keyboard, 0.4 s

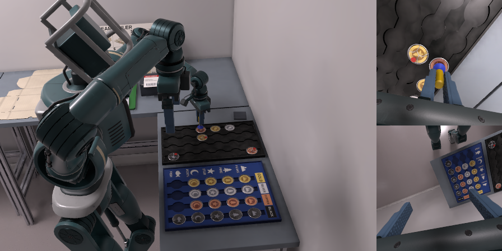R -57 541 760, 0 100 0, 8 0 100, 110. L 19 996 1338, 0 100 0, -41 0 91, 15. Base. Camera 1059, -2 61 79, 100 4 0

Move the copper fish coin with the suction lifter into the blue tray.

L> d1 f10 x15
